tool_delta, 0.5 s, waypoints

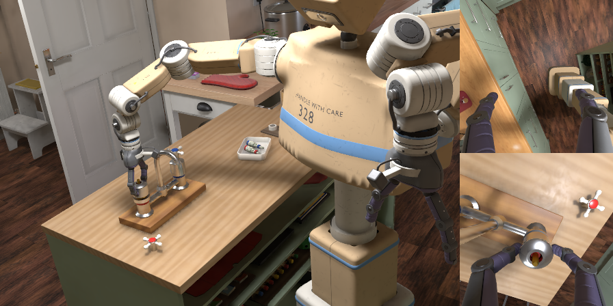R -380 885 1557, 0 100 0, -25 0 -97, 46, tips 0 -32 146, 0 31 146. L 223 531 718, -2 100 -2, -59 0 81, 126, tips 0 75 146, 0 -74 147. Base. Camera 1015, -5 45 89, 99 10 0

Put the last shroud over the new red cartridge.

R500500511500500500498t500499500i500501500 L500500500500500500500 B500500500
